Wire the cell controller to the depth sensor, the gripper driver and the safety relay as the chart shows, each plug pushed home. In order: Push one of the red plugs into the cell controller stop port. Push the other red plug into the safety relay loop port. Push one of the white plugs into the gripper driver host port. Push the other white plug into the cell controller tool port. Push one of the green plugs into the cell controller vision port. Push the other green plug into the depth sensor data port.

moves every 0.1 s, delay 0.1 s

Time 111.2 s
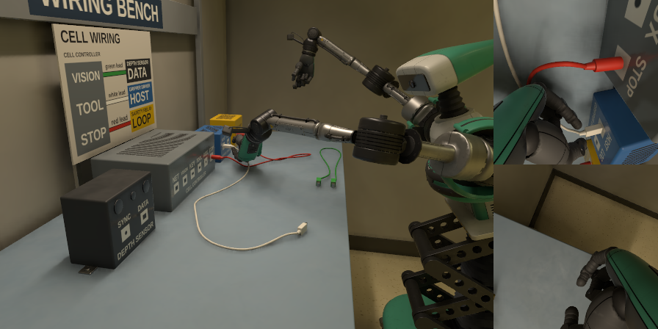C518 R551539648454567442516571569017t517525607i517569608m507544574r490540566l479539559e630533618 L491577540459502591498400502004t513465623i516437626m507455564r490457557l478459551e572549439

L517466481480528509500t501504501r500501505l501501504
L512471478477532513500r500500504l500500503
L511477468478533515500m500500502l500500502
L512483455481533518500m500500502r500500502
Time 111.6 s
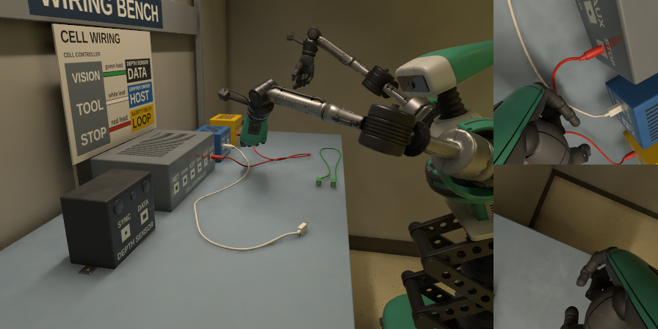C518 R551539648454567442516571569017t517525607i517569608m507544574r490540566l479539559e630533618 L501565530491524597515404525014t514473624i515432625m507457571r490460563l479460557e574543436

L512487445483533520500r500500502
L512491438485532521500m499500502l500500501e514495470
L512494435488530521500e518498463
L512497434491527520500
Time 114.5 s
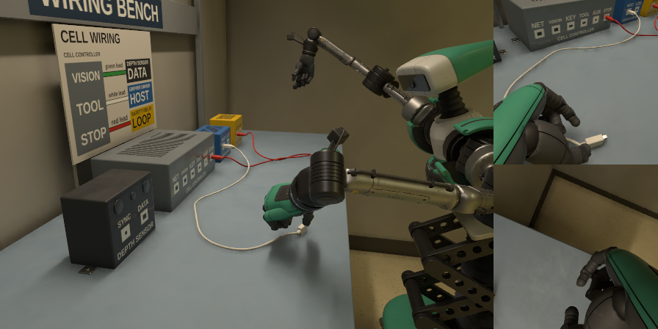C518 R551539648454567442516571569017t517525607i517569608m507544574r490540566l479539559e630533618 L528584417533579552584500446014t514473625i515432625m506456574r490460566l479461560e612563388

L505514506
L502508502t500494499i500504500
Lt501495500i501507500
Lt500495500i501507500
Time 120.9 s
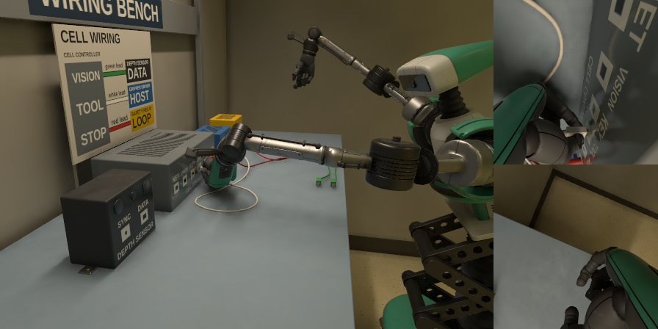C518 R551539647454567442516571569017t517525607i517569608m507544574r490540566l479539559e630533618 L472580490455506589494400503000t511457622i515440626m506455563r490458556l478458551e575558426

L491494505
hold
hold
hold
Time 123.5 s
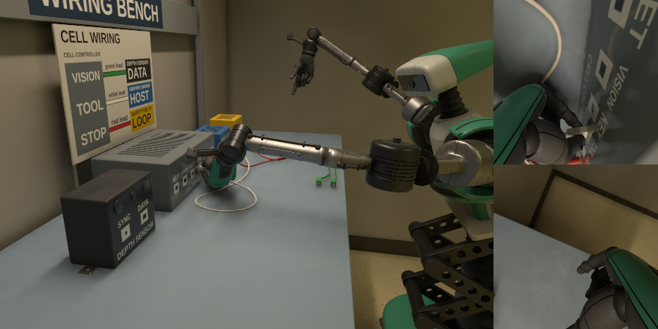C518 R550539648454567442516571569059t515496625i515596626m507544574r490540566l479539559e630533618 L472580491454505589495400503000t512460623i515439626m506455563r490457556l478458551e575558425

Rt500511500i500489500 L508497488t500502500i500499500e507496487
Rt500513500i500488500 L516493476t500507500i499496499m500500502r500501501l500501501
Rt500513500i500487500 L526481466t502512501i500491499m500499504r500501502l501503503
Rt500511500i500488500 L534468465t502511501i500492498m500501505r500502506l500502505
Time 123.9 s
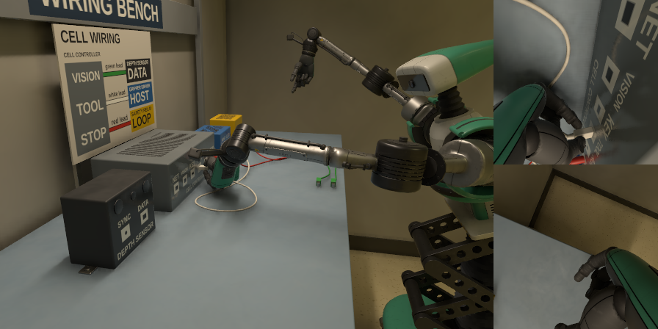C518 R550539648454567442516571569037t515511624i515581625m507544574r490540566l479539559e630533618 L475579486454505589495400503002t512463623i515436627m506455563r490457556l478459551e578557420

Rt500509500i500495500 L534453475t502508501i500497500m500502507r500501504
Rt500507500i500495500 L531443487r500503504e519482481
Rt500501499i500495499 L525439495i500502500m500501505r500501505l501500502e513480492
Rt501511497i501484496m500500498r500500498l500500498 L519442497i500502500m500500502e507481499
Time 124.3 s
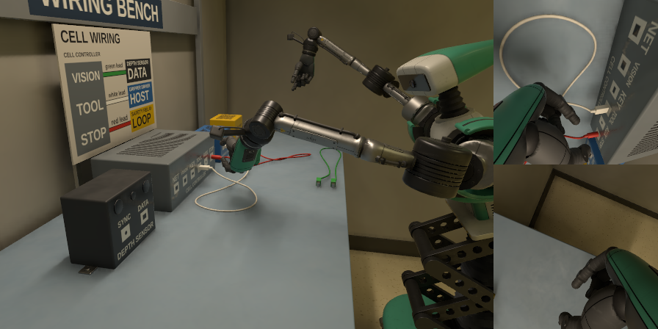C518 R551539648454567442516571569020t515523624i515571625m507544574r490540566l479539559e630533618 L489561475454504589495400503016t515474624i515430626m506456571r490459561l478461556e589552407

Rt500499500i499500500m499500500r500500501l500500501 L513452497m500500502l500500502
Rt501510498i501492498m500500499r500500499l500500499 L509464498l500500502
Rt499496502i499507502m500500501r500500501l500500501 L504480500r500500501
Rt500504500i500497500 Lm500500501
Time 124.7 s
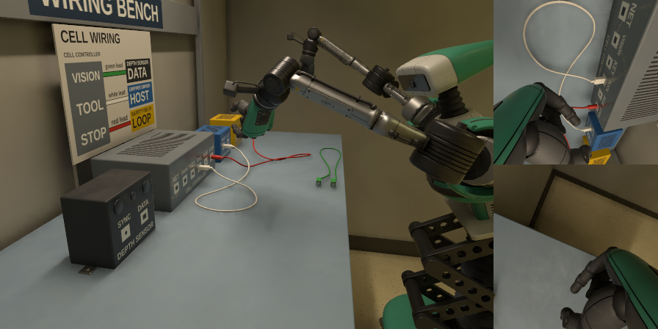C518 R551539648454567442516571569012t515527623i515563624m506544573r490540565l479539559e630533618 L495543474454505589495400503016t515475624i515431626m506457573r490460565l478461558e591546407

Rt499495502i499506502r500500501 L500499500l500500501
hold
hold
Rt500499500i500502500
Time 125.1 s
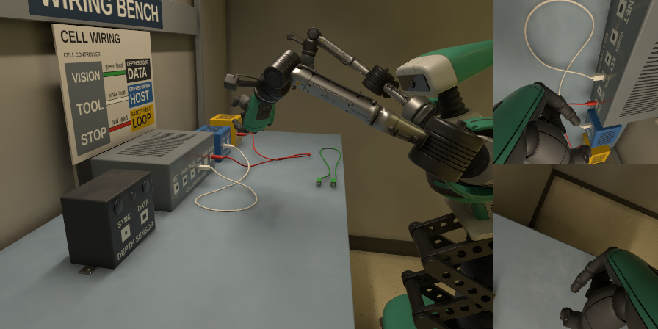C518 R551539648454567442516571569014t515527625i515566625m507544574r490540566l478539560e630533618 L495540474454505589495400503016t515475624i515431626m507457574r490460566l478461559e590545407

B500502500
B500508500
B500517500
B500527500
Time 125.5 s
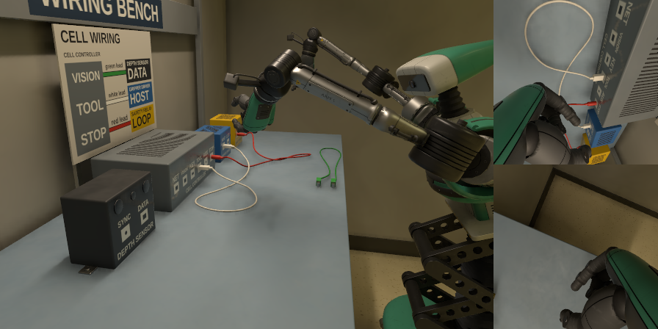C518 R550540647454566441516571568016t515526625i515568625m507544574r490540566l478539560e630533617 L495539473454505589495400503016t515475624i515431626m507457574r490460566l478461560e590545406

B500536500
B500543500
B500550500
B500557500
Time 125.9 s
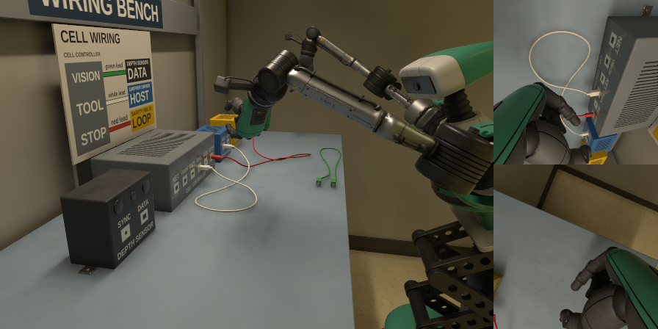C518 R547539630454567442516571569016t515526625i515568625m507544574r490540566l478539560e627533603 L492540456454505589495400503016t515475624i515431626m507457574r490460566l478461560e587545392

B500563500
B500567501
B500570501
B500571500
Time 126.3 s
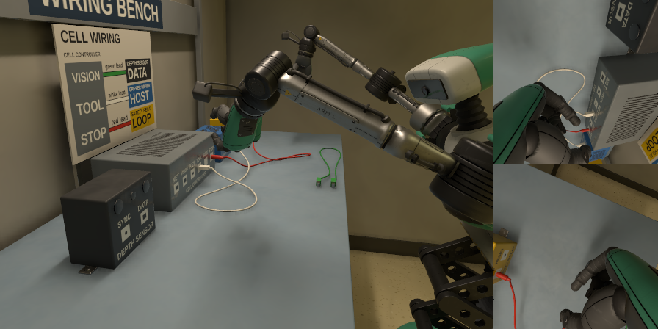C518 R540539604454567441516571569016t515526625i515568625m507544574r490540566l478539560e621533578 L486540430454505589495400503016t515475624i515431626m507457574r490460566l478461560e581545367

B500572500
B500571500
B500569500
B500566500
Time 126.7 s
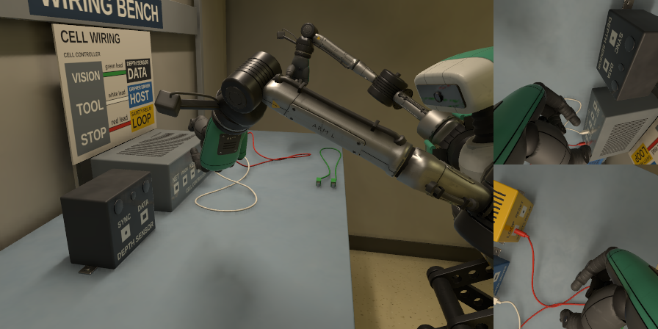C518 R534539574454567442516571569016t515526625i515568625m507544574r490540566l478539560e614533549 L479540400454505589495400503016t515475624i515431626m507457574r490460566l478461560e575545337

B500562500
B500556500
B500549501
B500542501
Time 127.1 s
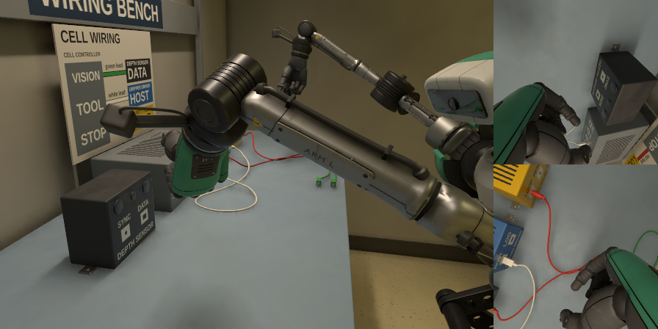C518 R528539549454567442516571569016t515526625i515568625m507544574r490540566l478539560e608533523 L473540375454505589495400503016t515475624i515431626m507457574r490460566l478461560e569545312

B500534500
B500525500
B500516500
hold
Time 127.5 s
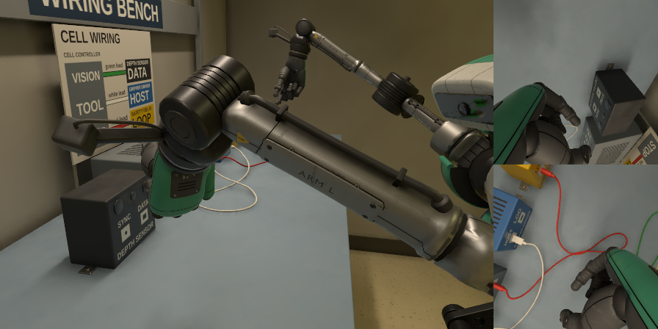C518 R525539536454567442516571569016t515526625i515568625m507544574r490540566l478539560e605533509 L470540362454505589495400503016t515475624i515431626m507457574r490460566l478461560e566545297

hold
hold
R508506494503495500500
R515512485506489501500
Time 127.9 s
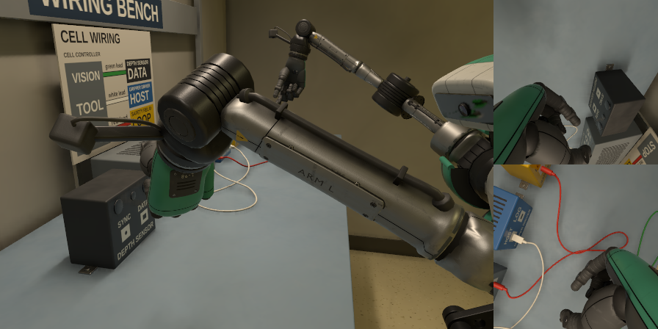C518 R525539536454567441515571569016t515526625i515568625m507544574r490540566l478539560e605533507 L470540363454505589495400503016t515475624i515431626m507457574r490460566l478461560e565545295

R523518481510482503500
R527521479513476505500
R527522477516470508500
R525520477516467510500
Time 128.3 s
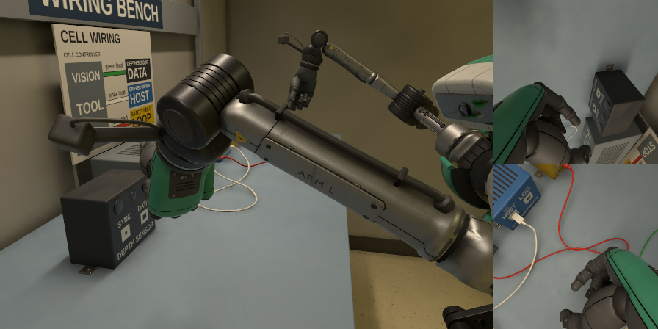C518 R535548528467575443491558581016t515526625i515568625m507544574r490540566l478539560e621543519 L470540362454505589495400503016t515475624i515431626m507457574r490460566l478461560e565545295

R523518479515465513500
R522518481513465515500
R522518482510465517500
R522518482508465518500
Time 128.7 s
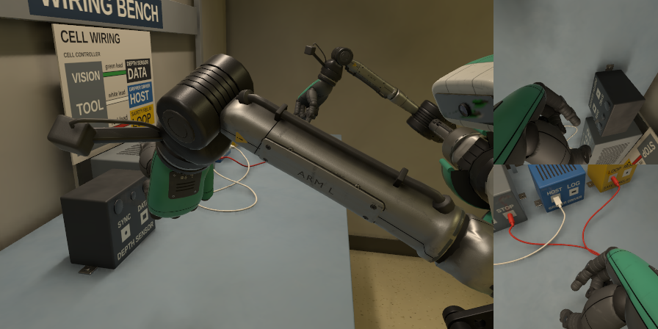C518 R545556519479582447442534574016t515526625i515568625m507544574r490540566l478539560e639554524 L470540362454505589495400503016t515475624i515431626m507457574r490460566l478461560e565545296

R524522481505465519500
R526527479502465519500
R529535478500470517500e544530489 Le499500500
R529540477499477514500
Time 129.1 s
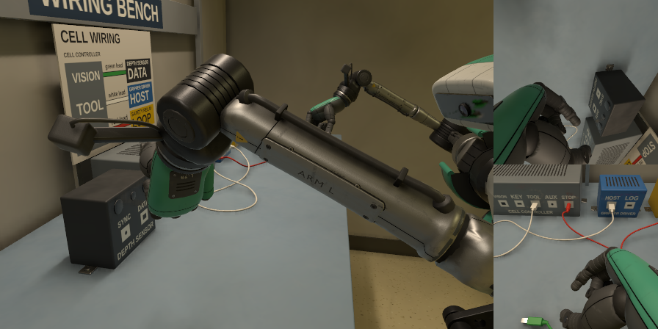C518 R554565512484581444411512543016t515526625i515568625m507544574r490540566l478539560e657565523 L470540362454505589495400503016t515475624i515431626m507457574r490460566l478461560e565545296

R524536480498486508500
R518527486499494503500
R510515492
hold
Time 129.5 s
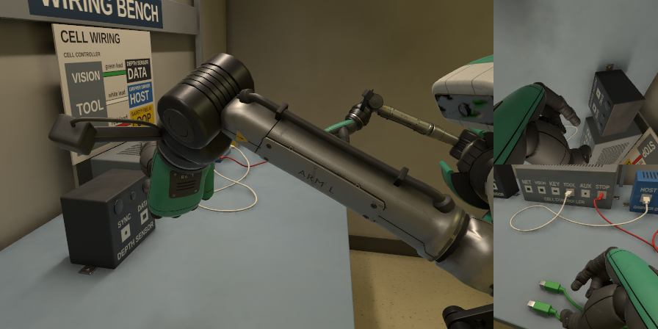C518 R564580504486579440402500522016t515526625i515568625m507544574r490540566l478539560e671575518 L470540362454505589495400503016t515475624i515431626m507457574r490460566l478461560e565545296

hold
hold
hold
R498503488
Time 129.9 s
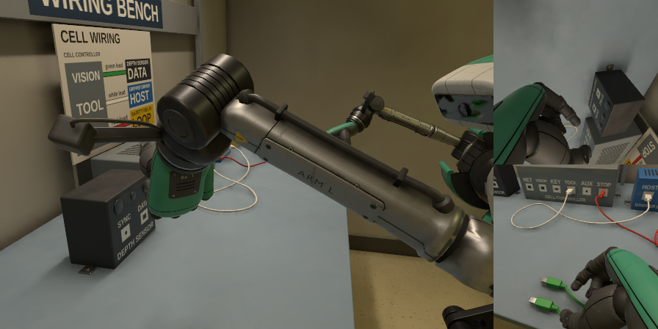C518 R564580503486579440402500522016t515526625i515568625m507544574r490540566l478539560e673575517 L470540362454505589495400503016t515475624i515431626m507457574r490460566l478461560e565545296

R496509477
R496516473
R497520476t500504500i500497500e504504497
R498520485t500506500i500495500
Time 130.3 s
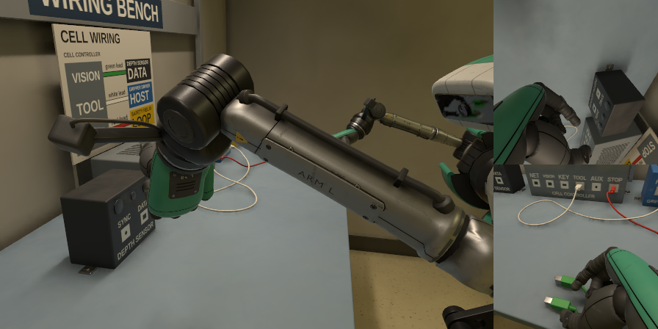C518 R563585494487579440402500522016t515526625i515568625m507544574r490540566l478539560e673575517 L470540362454505589495400503016t515475624i515431626m507457574r490460566l478461560e565545296

R499514493t500506500i500495500
R500508498t500505500i500495500
Rt500505500i500495500
Rt499505500i500495500
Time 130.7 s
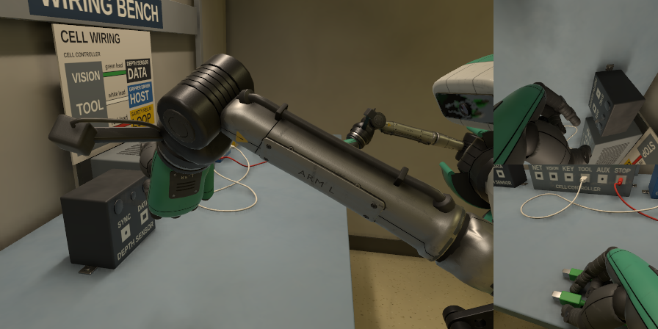C518 R562590492486579440402500522006t516532625i515562626m507544574r490540566l478539560e675576516 L470540362454505589495400503016t515475624i515431626m507457574r490460566l478461560e565545296

Rt499505500i500494500
Rt499502499i500498499
Rt500507497i501493497m500500499r500500499l501500499
Rt500513495i502488495m500500497r500500497l501500497
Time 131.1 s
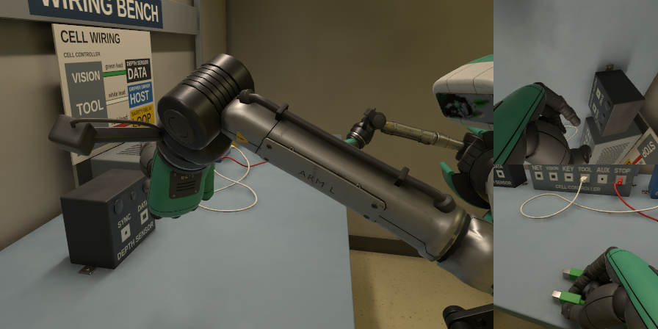C518 R562590492486579440402500522003t516534625i516559626m507544574r490540566l478539560e675576516 L470540362454505589495400503016t515475624i515431626m507457574r490460566l478461560e565545295

Rt501516494i503485495
Rt500511497i502490497m500500497r500500497
Rt500506498i501494498m500500497r500500497l501501497
Rm500500497
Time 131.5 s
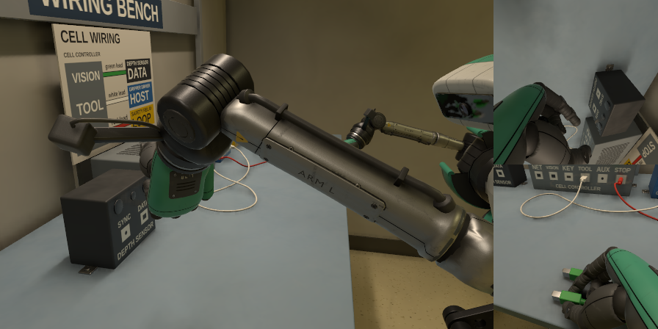C518 R562590492486579440402500522001t516535624i517559625m507544571r490540563l479539557e675576516 L470540362454505589495400503016t515475624i515431626m507457574r490460566l478461560e565545295

R499492499m500500497r500500497
R497477498m500500497r500501498l500500498
R490466496499503497500
R481462493497509490500m500500497r500501499l500501499
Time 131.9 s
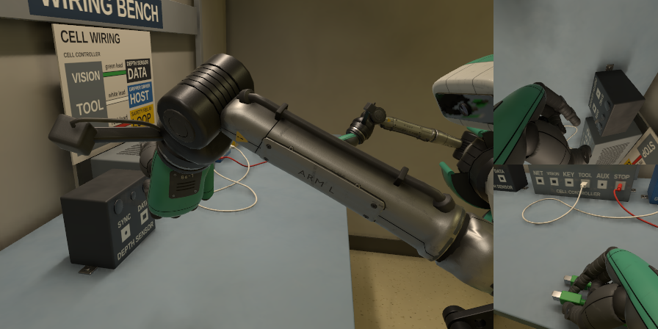C518 R561584491486579440403500523002t516535624i516559625m507544567r490540559l479540554e673575517 L470540362454505589495400503016t515475624i515431626m507457574r490460566l478461560e565545296

R472467490495516485500
R464474487493520481500t500509498i501492498r499501499l500501499
R459482486490523479500t500510497i501491497m500501499r499501498
R455488484488525479500t501511497i502489497m500501499l500501498
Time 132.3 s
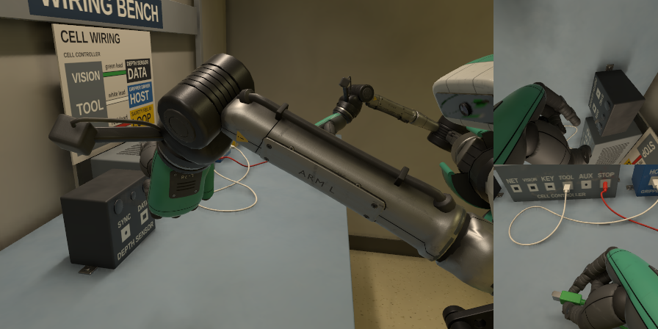C518 R549572487490576436413525543002t516535624i516559625m507544565r490541558l479541553e656565524 L470540362454505589495400503016t515475624i515431626m507457574r490460566l478461560e565545295

R454493484486525481500t501512496i502487495m500501499r500501498
R455496484484525482500t502514496i502486495m500500499e448476493 Le501500500
R457498484482526483500t502515495r500501499
R458499485481526485500
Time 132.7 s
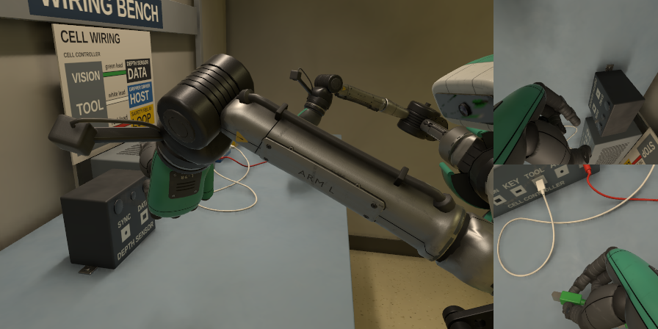C518 R532569480487566426440554559002t515535624i516558625m507545563r490542556l478542551e631554524 L470540362454505589495400503016t515475624i515431626m507457574r490460566l478461560e565545295

R459502485480526486500
R459504485478526488500
R459505484477525491500
R459507484477525493500
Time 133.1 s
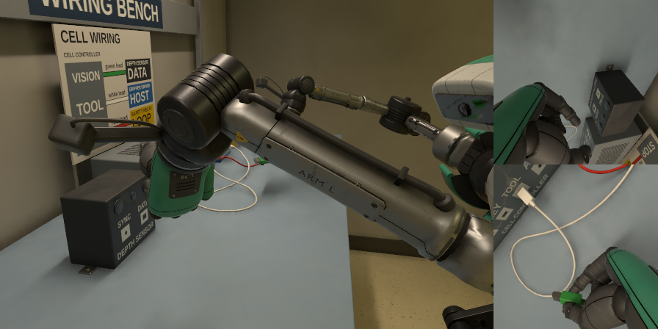C518 R511569473466543417480583551001t515536624i516558625m507545563r490543556l478542551e615550519 L470540362454505589495400503016t515475624i515431626m507457574r490460566l478461560e565545296

R458509484476526496500e480503491
R457512485475526498500
R457515488476525500500
R457520491477524502500
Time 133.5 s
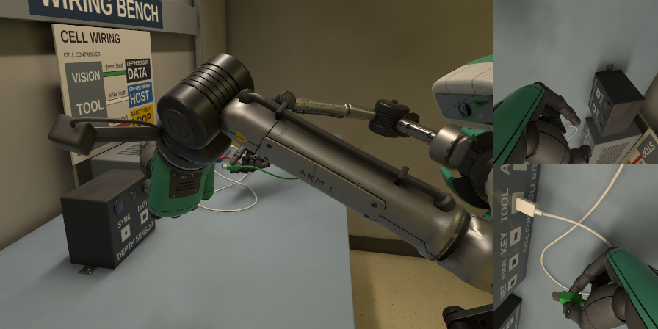C518 R494571467442521421498596527001t515536624i516558625m507545563r490543556l478542551e605551514 L470540362454505589495400503016t515475624i515431626m507457574r490460566l478461560e565545296

R461521495481519503500
R469519500489511502500
R481513502496505501500
R492505502
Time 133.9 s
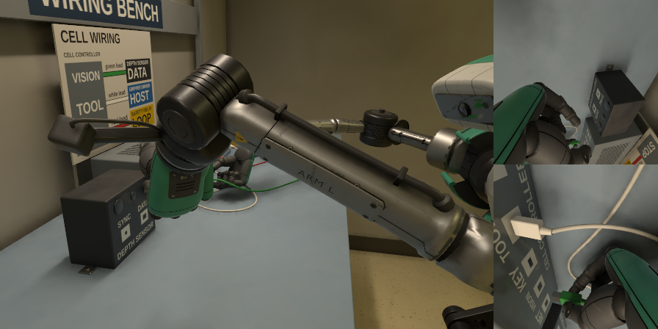C518 R477579465423501436501600500001t515536624i516558625m507545563r490543556l478542551e597558510 L470540362454505589495400503016t515475624i515431626m507457574r490460566l478461560e565545296

Rt501513496i502487496
Rt500508498i501492498
Rt500507498i501493498
Rm500500501r500500501l500500501
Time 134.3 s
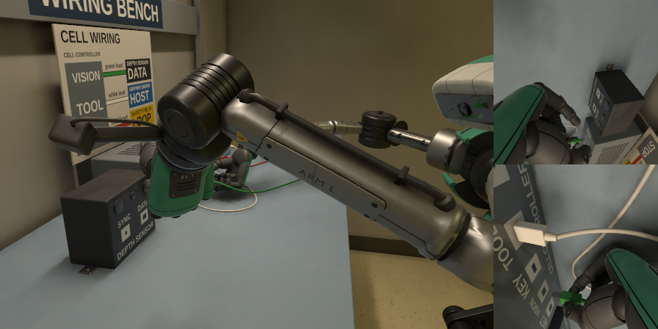C518 R475580465422500437500600500002t515536624i516559626m507545563r490543556l478542551e595558509 L470540362454505589495400503016t515475624i515431626m507457574r490460566l478461560e565545296

R499500500500501499500t501508498i502491497
R496500501500501497500
R493499501499501496500
R492499502499500496500
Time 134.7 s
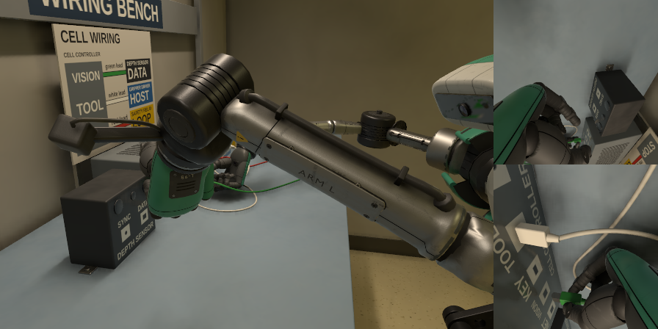C518 R473581466421502438503600500002t515535624i516559626m507545564r490543557l478542552e594558508 L470540362454505589495400503016t515475624i515431626m507457574r490460566l478461560e565545296

R493499501
R494499501500500499500
R495499501
R496499501
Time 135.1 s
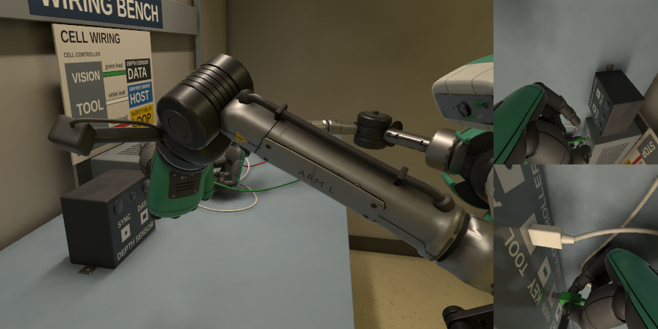C518 R470581466422504438506600499002t515535625i516559626m507545564r490543557l478542552e591558505 L470540362454505589495400503016t515475624i515431626m507457574r490460566l478461560e565545296

R497498501
Rt501510497i501489497m500500499r500500499
Rt501512496i501487496l500500499
Rt502513496i502485495
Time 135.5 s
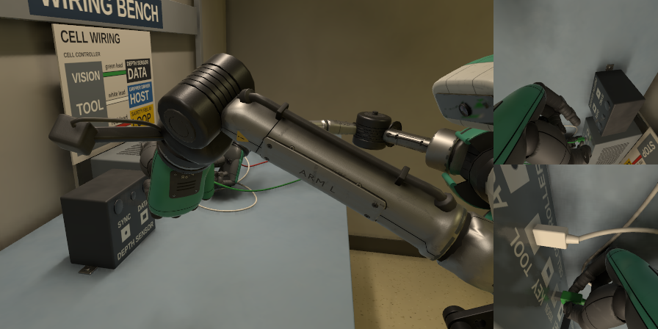C518 R470580466422504438507600499001t514536624i516559626m507545564r490542557l478542552e590558504 L470540362454505589495400503016t515475624i515431626m507457574r490460566l478461560e565545296

Rt502515495i503483494r500501499
Rt502517494i503482493
Rt504525489i505473488
R498499501499500501500t505532485i507467483
R497498501t505532484i507467482
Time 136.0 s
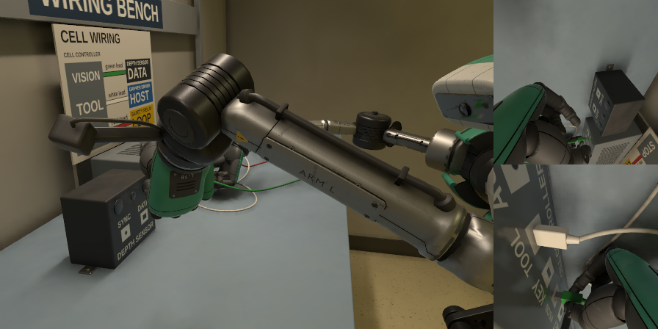C518 R470580466422504438507600499000t514537624i516559626m507545563r490543556l478542551e590558504 L470540362454505589495400503016t515475624i515431626m507457574r490460566l478461560e565545296

R495497502
R494496501i507466482
R494495501
R494494502
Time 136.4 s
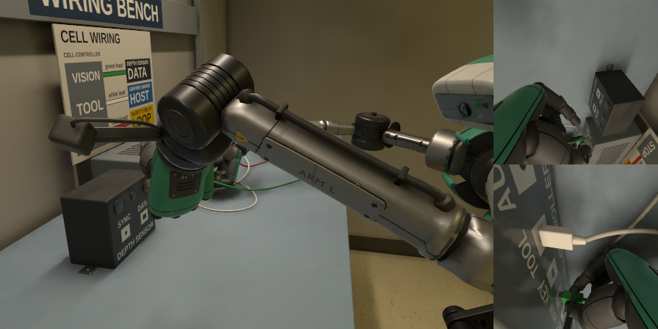C518 R468580467422504438507600498000t514538624i516559626m507545563r490543556l478542551e589558503 L470540362454505589495400503016t515475624i515431626m507457574r490460566l478461560e565545296

R492494502
R491493502
R490492502
R491492502
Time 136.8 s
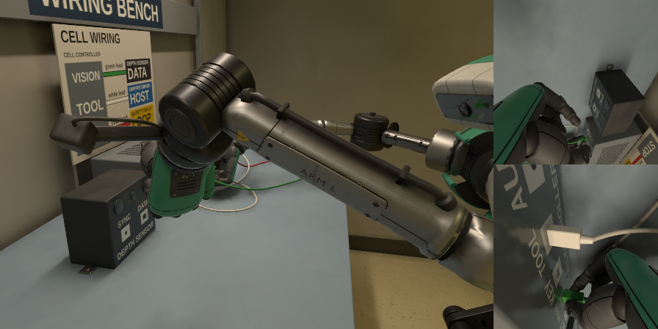C518 R467580467422505437508600498000t513540623i515561626m507545563r490543556l478542551e587558502 L470540362454505589495400503016t515475624i515431626m507457574r490460566l478461560e565545296

R491490502499501502500
R491491502
R492492502
hold
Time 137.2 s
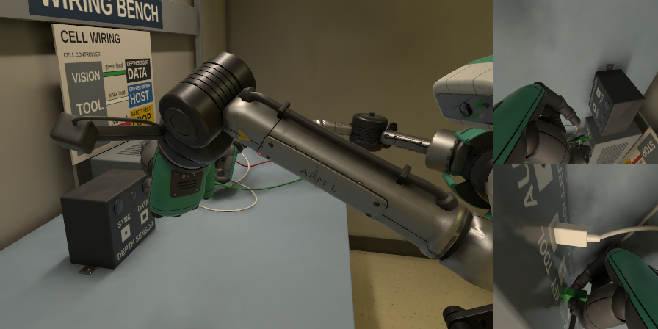C518 R466579467423505437508600498000t511544622i515564627m507545563r490543556l478542551e586558500 L471539362454505589495400503016t515475624i515431626m507457574r490460566l478461560e565545296

hold
R496496501
R500498500
R503501499
R505502499
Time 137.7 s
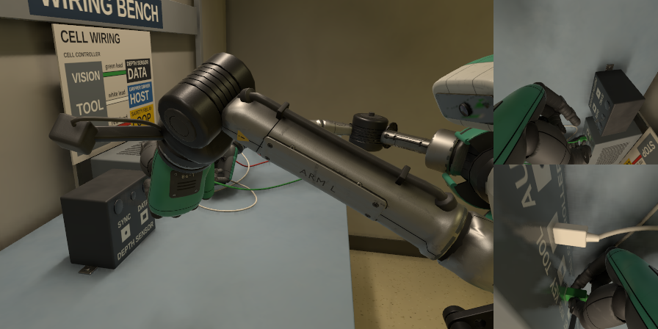C518 R466579467422504437507600498000t512543622i515564627m507545563r490543556l478542551e586558501 L470540362454505589495400503016t515475624i515431626m507457574r490460566l478461560e565545296

R504502499
Rt505525488i506465483
Rt506529485i507463481
hold
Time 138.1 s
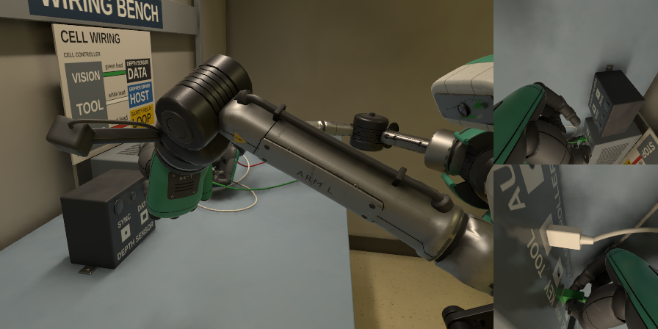C518 R467580467422503438506600497000t514540623i516561626m507545563r490543556l478542551e588559502 L470540362454505589495400503016t515475624i515431626m507457574r490460566l478461560e565545296

Rt505529486i506464482
Rt503519492i504473488m500500502r500499502l501500501
R502499500t502500499i501492496m499499507r500499504l501498505
R501499500t501487501i499506499m499499506r500496507l501497506
R503498502t501485501i498508499m500499508r500498508l501498506
R513497509t501486501i498509500m500500505r500499505l500499504
